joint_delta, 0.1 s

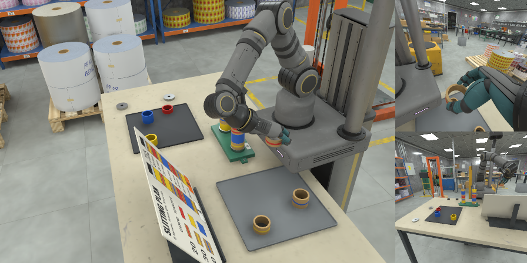R joints -6 23 26 100 25 96 -86, 259 202 1050, -49 -37 -79, -60 80 0, 42, tips 13 8 104, 18 63 105, 3 64 105. Torso joints 571. Base. Camera 706 863 1646, -25 -77 -59, -94 35 -5

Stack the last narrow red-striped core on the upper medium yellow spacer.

R507495498498503510500485t501522496i499486497m500492499 B500500500
